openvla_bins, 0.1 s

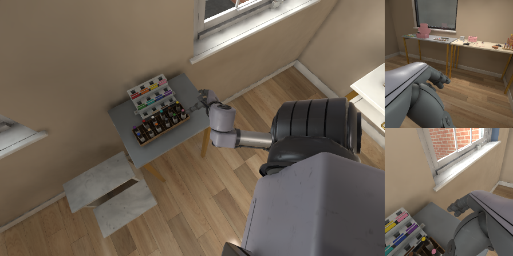R 13 -109 762, -65 6 76, 50 -72 48, 96, tips 15 -12 123, 26 105 124, 5 106 125, -11 39 70, -27 37 63. L -477 539 445, -62 18 76, 32 -83 46, 96, tips 15 12 123, 26 -105 124, 5 -106 125, -16 -106 122, -40 -102 103. Base. Camera 1654, 0 -39 -92

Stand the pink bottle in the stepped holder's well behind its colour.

123 128 128 128 128 128 255 128 131 128 128 125 128 128 125 128 128 128 128 128 128 128 128 128 128 128 128 128 255 128 128 128 128 128 128 128 128 128 128 128 128 128 128 128 128 128 128
